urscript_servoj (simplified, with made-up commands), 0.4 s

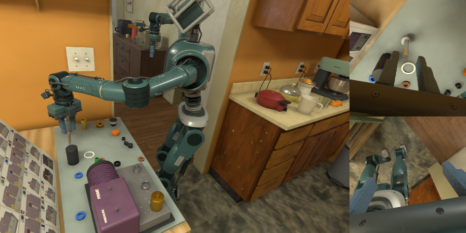R joints -1 123 35 136 -44 86 -125, 252 -243 346, 0 0 -100, 0 -100 0, 110. L joints 81 55 -86 76 86 -86 -10, 528 380 122, 0 0 -100, -51 -86 0, 30. Torso joints 465. Base. Camera 157 1067 604, -8 -88 -47, -99 1 13
right: servoj([-0.0167, 2.1465, 0.6163, 2.3738, -0.7726, 1.5055, -2.1745])
right: rq_move(0)
left: servoj([1.4198, 0.9553, -1.4980, 1.3267, 1.5030, -1.5038, -0.1676])
left: rq_move(187)
set_torso([0.465])
set_base([0.000, 0.000, 0.0000])

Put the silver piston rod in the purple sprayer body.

left: servoj([1.3389, 0.9337, -1.5056, 1.2873, 1.4753, -1.4178, -0.1817])
